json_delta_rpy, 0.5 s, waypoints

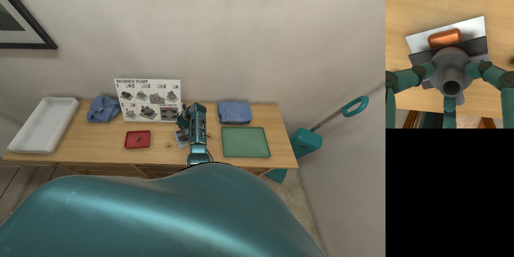R 478 247 105, 0 0 -100, 2 -100 0, 48, tips 0 -33 152, 28 16 152, -28 16 152. Base. Camera 91 28 885, 46 21 -87, 41 -91 0

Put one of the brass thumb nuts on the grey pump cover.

{"arm": {"position": {"x": 4.6, "y": -9.8, "z": 35.4}, "rotation": {"roll": 0.0, "pitch": 0.1, "yaw": -1.0}, "thumb": {"thumb_x": 0.0, "thumb_y": -0.2, "thumb_z": 0.0}, "index": {"index_x": 0.0, "index_y": 0.1, "index_z": 0.0}, "middle": {"middle_x": -0.4, "middle_y": 0.0, "middle_z": 0.0}}}
